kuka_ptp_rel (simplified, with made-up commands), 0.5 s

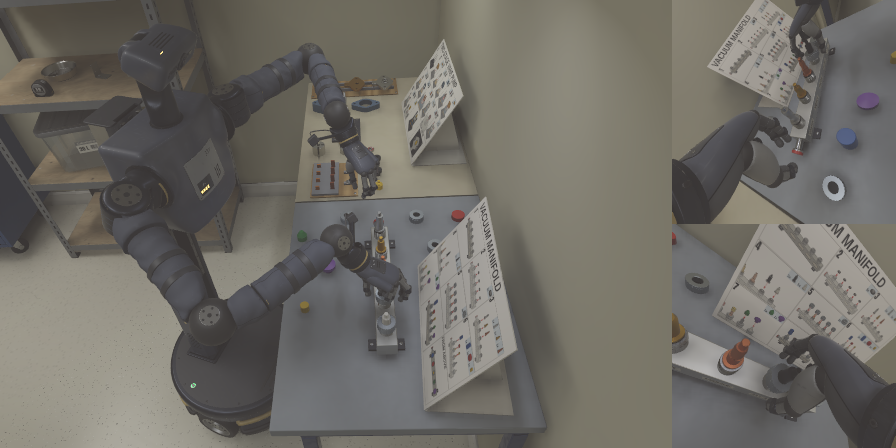R joints 68 29 -73 93 43 -72 52, 618 -72 92, 1 1 -100, 98 20 1, 66, tips 15 6 125, 24 87 126, 6 87 126, -10 42 59, -22 40 54. L joints 96 72 -100 129 68 -54 35, 458 219 154, 0 0 -100, -87 49 0, 32, tips 15 -23 124, 24 -70 126, 7 -70 125, -10 -40 66, -22 -39 60. Torso joints 713. Base. Camera 833 -791 1062, -30 65 -69, 93 35 -7

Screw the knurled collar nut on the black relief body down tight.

R: PTP_REL {A1 -1.57, A2 0.62, A3 0.76, A4 -0.95, A5 -4.57, A6 5.67, A7 0.68}
R: GRIP(69.7)
R: SET_ring({ring_x 0.1, ring_y -0.6, ring_z 3.8})
R: SET_little({little_x 0.0, little_y -0.7, little_z 3.4})
L: PTP_REL {A1 -0.04, A2 -0.01, A3 -0.02, A4 -0.11, A5 0.04, A6 0.07, A7 -0.10}
L: GRIP(32.3)
